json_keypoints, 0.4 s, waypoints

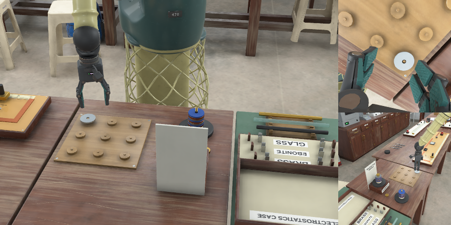R 646 -378 104, 0 1 -100, 0 -100 -1, 72. Base. Camera 1991 -374 935, -82 16 -56, 19 98 0
{"arm": {"points": [645.6, -379.1, 223.6, 646.0, -332.5, 103.9, 646.2, -424.4, 103.4]}, "base": [0.0, 0.0, 0.000]}

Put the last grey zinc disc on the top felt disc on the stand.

{"arm": {"points": [636.5, -408.2, 184.5, 636.4, -362.2, 64.5, 636.4, -454.1, 64.5]}, "base": [0.1, 0.0, 0.000]}
